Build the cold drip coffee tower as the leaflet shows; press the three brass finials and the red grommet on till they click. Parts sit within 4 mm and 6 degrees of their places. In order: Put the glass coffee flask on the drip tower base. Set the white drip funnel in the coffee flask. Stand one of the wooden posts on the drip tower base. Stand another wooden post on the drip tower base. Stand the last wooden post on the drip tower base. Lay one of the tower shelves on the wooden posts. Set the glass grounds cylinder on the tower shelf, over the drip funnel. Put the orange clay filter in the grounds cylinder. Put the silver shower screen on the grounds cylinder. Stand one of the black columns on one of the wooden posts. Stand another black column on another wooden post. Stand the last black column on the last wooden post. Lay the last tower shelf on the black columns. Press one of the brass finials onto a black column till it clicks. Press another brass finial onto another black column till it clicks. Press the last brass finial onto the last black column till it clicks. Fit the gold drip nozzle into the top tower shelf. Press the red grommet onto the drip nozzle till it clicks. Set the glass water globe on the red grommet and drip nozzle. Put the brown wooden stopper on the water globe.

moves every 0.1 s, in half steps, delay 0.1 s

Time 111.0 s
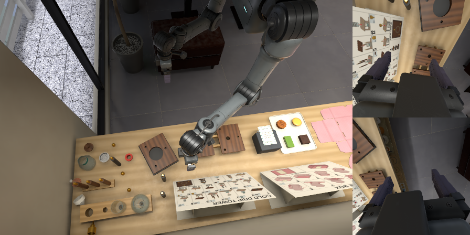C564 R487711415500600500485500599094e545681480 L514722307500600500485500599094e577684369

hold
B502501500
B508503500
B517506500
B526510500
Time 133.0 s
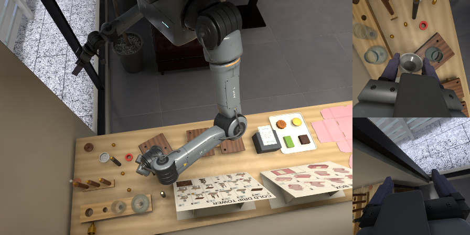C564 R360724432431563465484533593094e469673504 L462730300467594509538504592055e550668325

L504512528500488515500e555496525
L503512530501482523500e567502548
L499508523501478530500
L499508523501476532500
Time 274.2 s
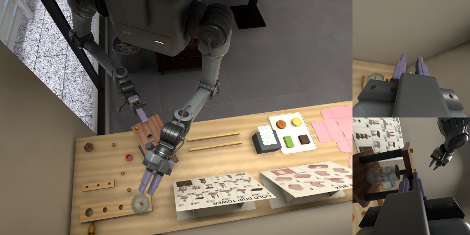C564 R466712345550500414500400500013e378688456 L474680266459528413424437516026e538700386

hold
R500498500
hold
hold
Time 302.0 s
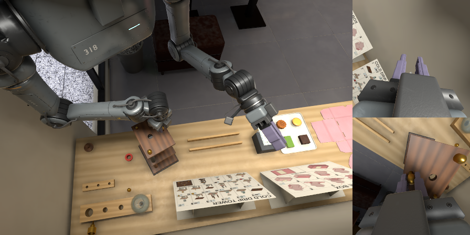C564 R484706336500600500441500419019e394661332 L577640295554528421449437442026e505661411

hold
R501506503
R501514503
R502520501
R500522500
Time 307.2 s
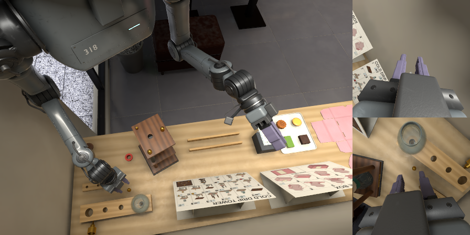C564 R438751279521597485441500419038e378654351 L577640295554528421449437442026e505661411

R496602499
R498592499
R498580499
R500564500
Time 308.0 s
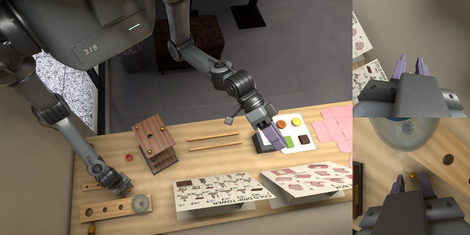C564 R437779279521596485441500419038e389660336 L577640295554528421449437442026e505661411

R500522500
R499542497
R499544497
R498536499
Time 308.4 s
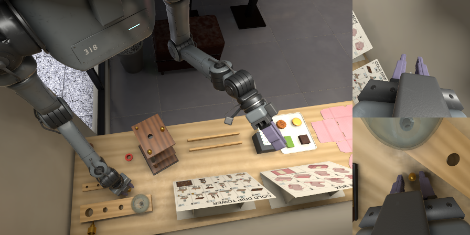C564 R437785278521596485441500419038e392660332 L577640295555528421449437442026e505661411

R497522501
R500506500
hold
R500500500500500500471
R500500500
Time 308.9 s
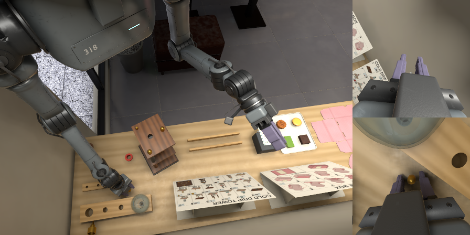C564 R437789278521596485441500419038e396661327 L577640295554528421449437442026e505661411

hold
hold
hold
hold
hold
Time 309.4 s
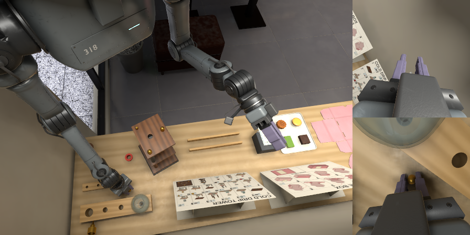C564 R437789278521596485441500419020e396661327 L577640295554528421449437442026e505661411

hold
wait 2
R500482500
R500464500
R497456501
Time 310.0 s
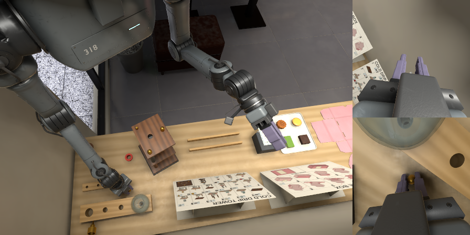C564 R437786278521596485441500419019e395661329 L577640295554528421449437442026e505661411

R500458500
R503474499
hold
R500498500
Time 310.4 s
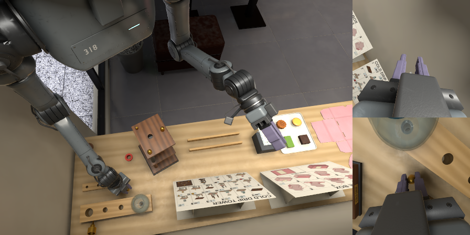C564 R437779278521596485441500419019e389660335 L577640295554528421449437442026e505661411

hold
hold
hold
hold
B496502500
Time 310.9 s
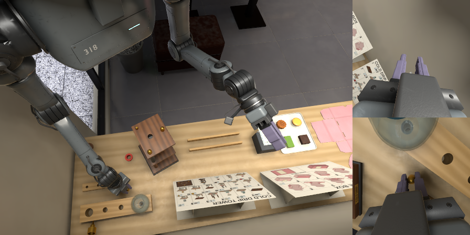C564 R437779278521596485441500419019e388660336 L577640295554528421449437442026e505661411

B484507500
B471514500
R497504510 B462519500
B463518500
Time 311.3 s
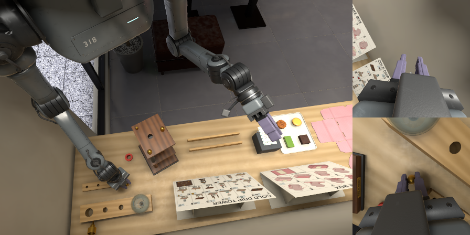C564 R435779288521597485441500419019e387660342 L575640304554528421449437442026e504661417

B472513500
B486506500
hold
hold
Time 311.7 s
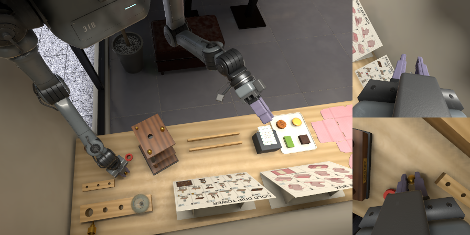C564 R432780299521596485441500419019e384660356 L572640316554528421449437442026e500661431

hold
hold
R499500502
hold
hold
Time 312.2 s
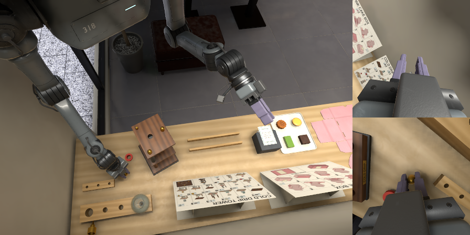C564 R432779298521596485441500419019e384660355 L572640315554528421449437442026e501661430

R500464500
R499426502
R498404506
R501396509
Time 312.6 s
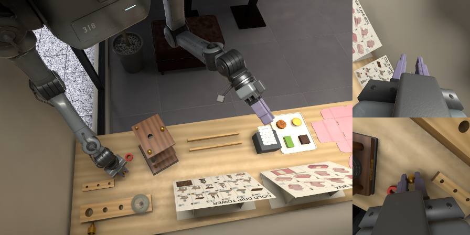C564 R432769299521597485441500419019e380658360 L572640315554528421449437442026e501661430

R502390513
R500392519500498500500
R501402525502492507500
R501414532505482512500
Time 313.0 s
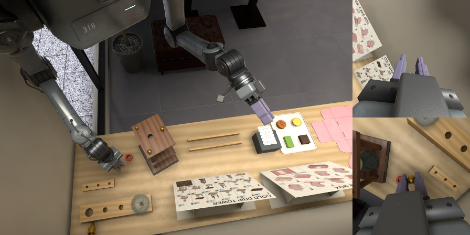C564 R432745302521597485442500419019e371653372 L572640315554528421449437442026e501661430

R500426535507474517500
R498436541508470521500
R500442546510470522500
R501448552510470522500
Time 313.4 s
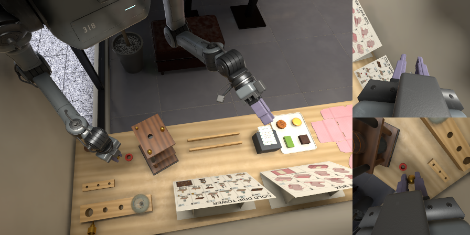C564 R432729310510599493459497409019e366650375 L572640315554528421449437442026e501661430

R504450556508468521500
R505450552508468521500
R514450550507470517500
R525450549506470508500
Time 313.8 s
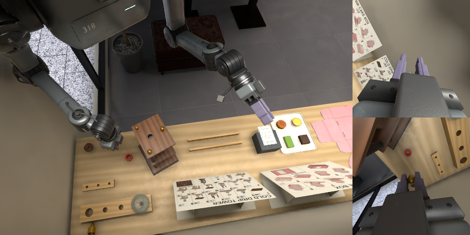C564 R433718322495600499481498402019e364650373 L572640315554528421449437442026e501661430

R536446547504474493500
R551444545503476476500
R557448539501478469500
R558456530501480469500
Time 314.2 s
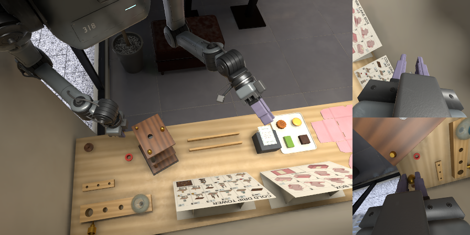C564 R443706332505600501501501400019e366649379 L572640315554528421449437442026e501661430

R555468525501482469500
R549484524501482471500
R536510518501488484500
R524528511
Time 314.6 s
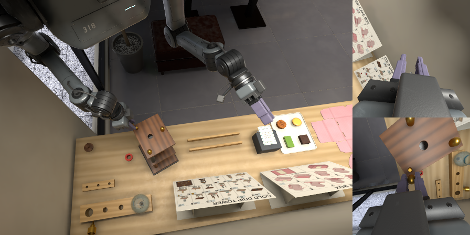C564 R454701337526597504515500401019e373645392 L572640315554528421449437442026e501661430

R510522503
hold
R501502503
hold
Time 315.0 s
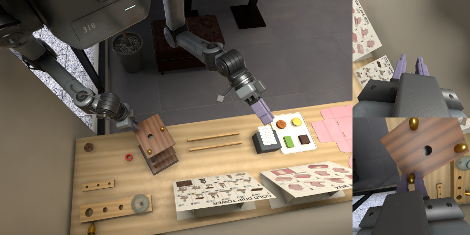C564 R456705338526596504516500401019e370647387 L572640315554528421449437442026e501661430

hold
R502506501
R504516501
R503522499
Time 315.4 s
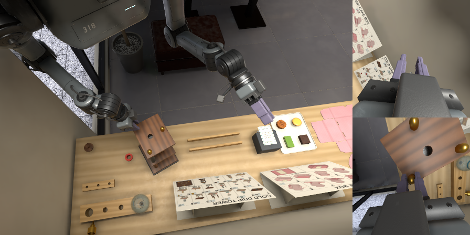C564 R456706338526596504515500401019e369647386 L572640315554528421449437442026e501661430

R501522498
R499514502
hold
hold
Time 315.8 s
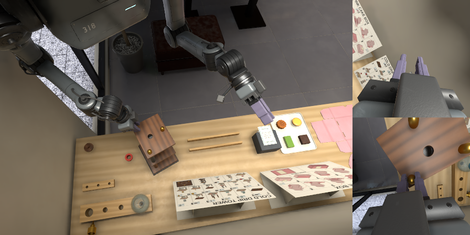C564 R456709338526596504516500401019e367648382 L572640315554528421449437442026e501661430

hold
R500510500
R500514500
R497518501
R497520501
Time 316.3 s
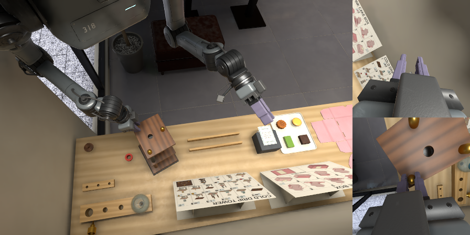C564 R457709338526596504516500401019e367648382 L572640315554528421449437442026e501661431

hold
hold
R496510501
R496502501
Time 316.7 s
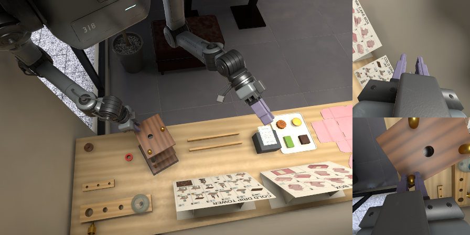C564 R457710338527596504515500401019e366648381 L572640315554528421449437442026e501661431

hold
R498500499499500502500
hold
hold
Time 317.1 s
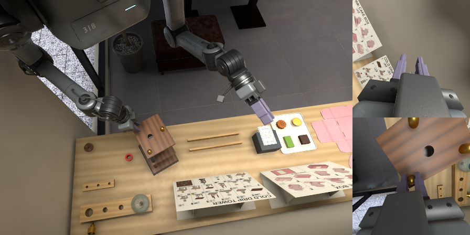C564 R457710338526596504515500401019e366648382 L572640315554528421449437442026e501661430

hold
hold
R500500500500500500515
hold
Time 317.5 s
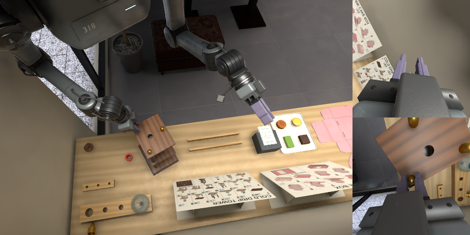C564 R456710338526596504515500401019e366648381 L572640315554528421449437442026e501661430

hold
hold
hold
hold
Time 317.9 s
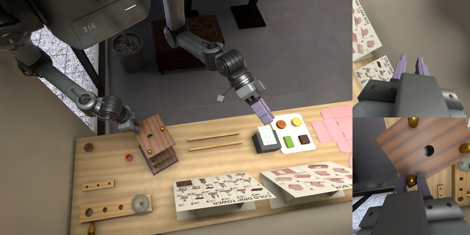C564 R456710338526596504515500401034e366648381 L572640315554528421449437442026e501661430

hold
hold
R500476500 L499518531501500498500
R499450502 L498540562501500496500
R498438506 L496554582500500492500
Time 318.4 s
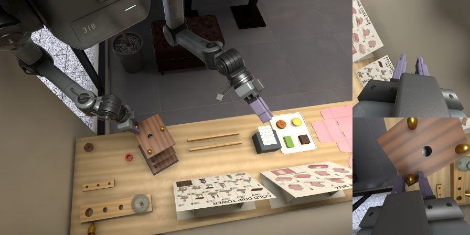C564 R456706337526596503515499401034e367648382 L572643319555528421448437442026e500660433

R500440500 L496558587500498487500
R501462498 L498560589500498485500
L497560591502498488500
L497562591501498490500
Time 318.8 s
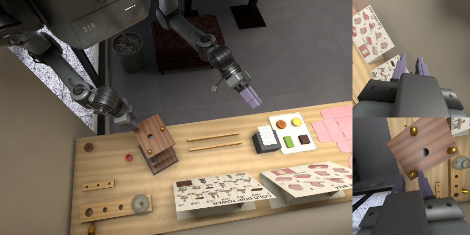C564 R456696338526596504515500401034e375645393 L571655339558523422443442441026e492656454

L497562591501498490500
L498562589502500488500
R500500500 L496562589502500488500
L496562589501498490500
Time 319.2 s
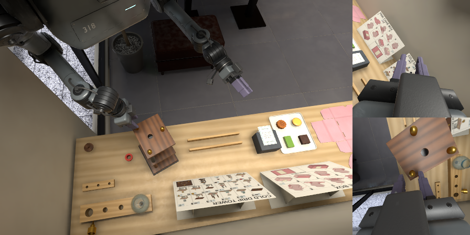C564 R456696338526596504515500401034e375645393 L571669359560519422439448440026e484647471

L498562589501498490500
L498560587502498488500
L497556583502498488500
L496546566500498492500
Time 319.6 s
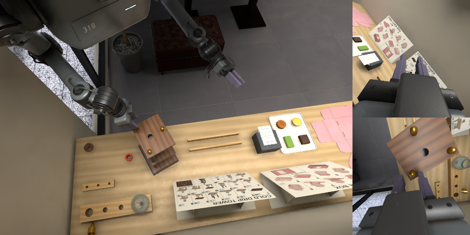C564 R456696338526596504515500401034e375645393 L570682378562514423436454439026e479640480

L499534546
L499520523
hold
hold
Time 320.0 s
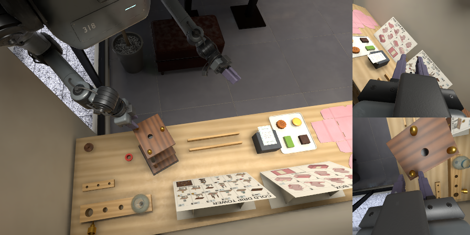C564 R456696338526596504515500401034e375645393 L570688387563513424435455439026e478637483

hold
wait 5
B501500497
B504499487
B507498472
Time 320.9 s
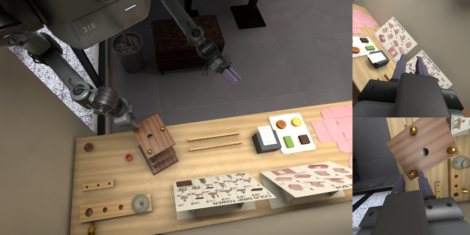C564 R456696338526596504515500401034e375645393 L570688386563513423435455439026e478637483

B511497458
L501500498 B514496447
B516494438
B518494431
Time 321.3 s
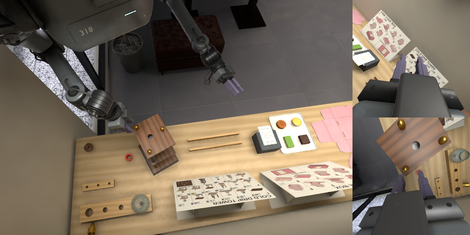C564 R451696332526596500503500400034e376645396 L570688367554513417428455447026e489637473

B519494428
B519494429
B517494432
B516495438
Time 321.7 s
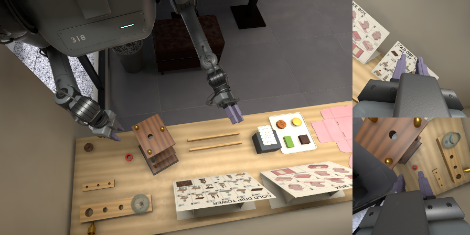C564 R440696323526596495482500402034e381645402 L563688331535513407418456463026e507637453

B514496447
B511497459
B507498472
B503499486
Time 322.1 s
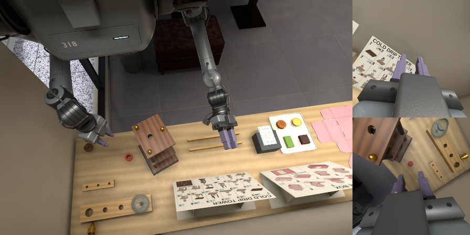C564 R430696318525596491466500406034e385645405 L553688306519513403413455477026e518637435

hold
hold
hold
hold
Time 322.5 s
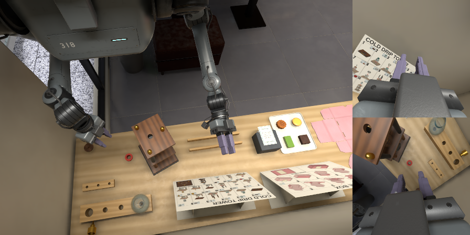C564 R429696318524596490464500407034e385645406 L551688303516513402413455479026e519637432

hold
R500504500 L500504500
R500514500e500514500 L500514500e500514500
R500526500e502528501 L500526500e500528500
R500538500e502538501 L500538500e500538500
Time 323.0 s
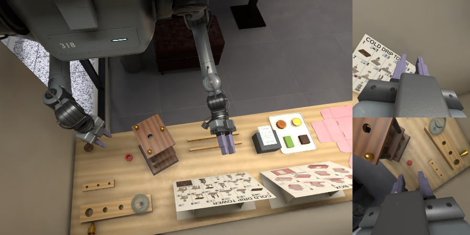C564 R429697318524596490464500407034e385646406 L551690303516513402413455480026e520638432

R500546500e494542498 L500546500e499542497
R500550500e490544497 L500550500e499544496
R500544500e496542499 L500546500e501542498
R500540500e502540501 L500540500e500540500
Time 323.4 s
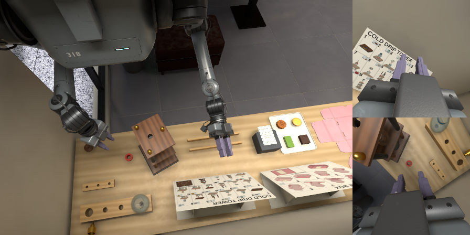C564 R429707318524597490464500407034e384655405 L551700302516513402413455480026e519647432

R500540500e502540501 L500538500e500540500
R500542500e500540500 L499542502e500540500
R500540500e498540499 L499542502e500540500
R500540500e498540499 L500540500e500540500
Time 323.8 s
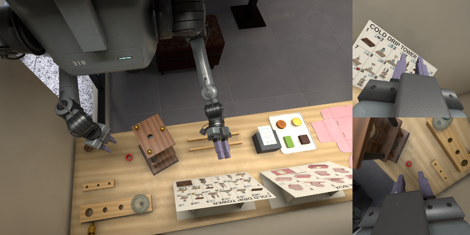C564 R429716318524596490464500407034e384664405 L551709303516513402413455480026e519656432

R500538500e500540500 L500540500e500540500
R500538500e502540501 L500538500e500540500
R500538500e502540501 L500538500e500540500
R500540500e500540500 L500540500e500540500
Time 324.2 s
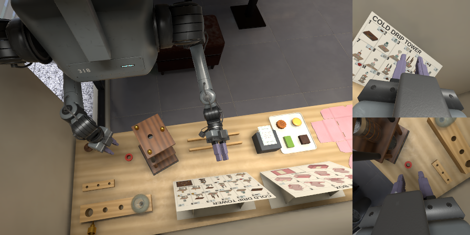C564 R429725318524596490464500407034e384673405 L551718303516513402413455480026e519665432

R500540500e500540500 L500540500e500540500
R500536500e504540501 L500536500e499538502
R500528500e511538504 L500528500e501536504
R500516500e510526503 L500516500e501524504
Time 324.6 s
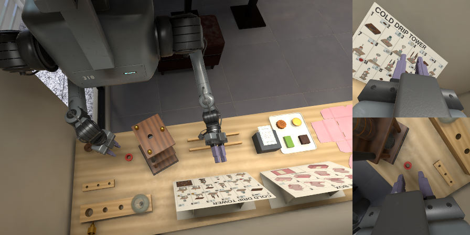C564 R429733318524596490464499407034e384682406 L551726303516513402413455480026e519674432

hold
hold
R500502500
hold
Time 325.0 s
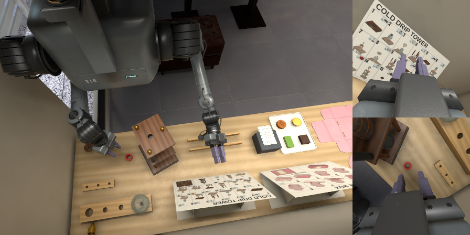C564 R429735318524596490464500407034e385685406 L551728303516513402413455480026e519677432

hold
R518504470
R533508439500504500524
R537506434499518502500
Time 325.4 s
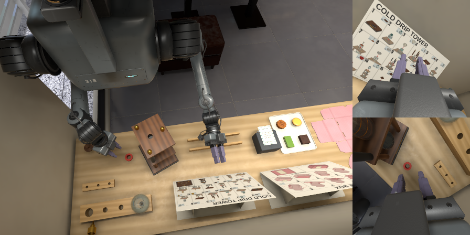C564 R430736316524597490464500407034e386687404 L551728303516513402413455479026e519677432

R527506448500532506500
R523510446500536508500
R530512436500538506500
R536512425500538506500
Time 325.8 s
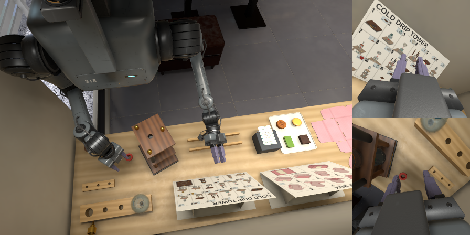C564 R436738302518597486446498416058e377696383 L551728303516513402413455479026e519677432

R531514420500536506500
R520516416500536506500
R508518414500538506500
R492520412498536506500
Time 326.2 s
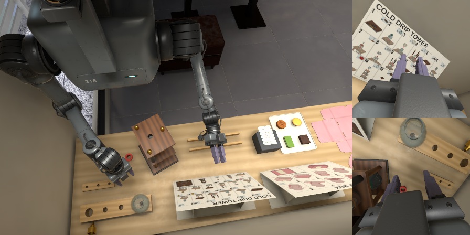C564 R443741284508598482425494434058e378700360 L551728303516513402413455479026e519677432

R474524408498532506500
R455526409501528504500
R444526411499526504500
R433526419499524504500
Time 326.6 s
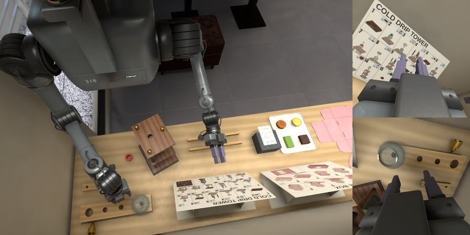C564 R437746265499598481411491455058e381700345 L551728303516513402413455479026e519677432

R423526424499522504500
R420528427499522504500
R419532429498522506500
R420538433498524506500
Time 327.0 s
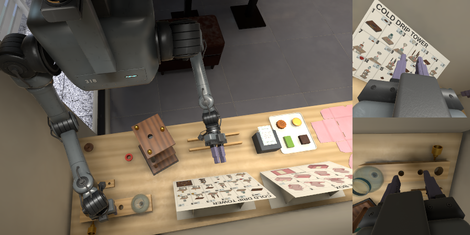C564 R421752247493598482405488472058e380698336 L551728303516513402413455480026e519677432

R421544436499524504500
R430554443499516502500
R439562452
R457558470
